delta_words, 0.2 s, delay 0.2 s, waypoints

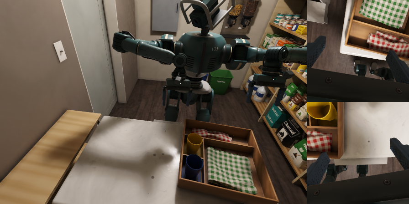R 122 470 606, -3 95 -31, -100 -4 -3, 110. L 506 413 554, -5 93 -36, -98 1 18, 110. Base. Camera 1535, 1 61 79, 100 -2 0

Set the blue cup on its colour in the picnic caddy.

R left 4 up 10 away 50 tipaway 2 cw 1 tipleft 1 L right 0 B500500500
